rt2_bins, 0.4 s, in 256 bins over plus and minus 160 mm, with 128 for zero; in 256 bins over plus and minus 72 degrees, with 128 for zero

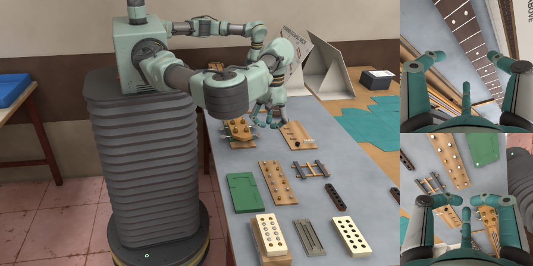R 380 -374 188, 0 -1 -100, -50 87 0, 16, tips 0 -17 133, 14 8 133, -14 8 133. L 617 287 74, 2 0 -100, 99 -13 2, 87, tips 0 52 147, 44 -26 146, -44 -25 146. Base. Camera -21 -1134 709, 19 82 -55, 97 -24 -2

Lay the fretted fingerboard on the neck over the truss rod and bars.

0 128 128 128 128 128 128 226 128 128 128 128 128 128 128 128 128 131 126 117 128 128 128 100 128 128 128 128 128 128 128 128 128 128 128 128
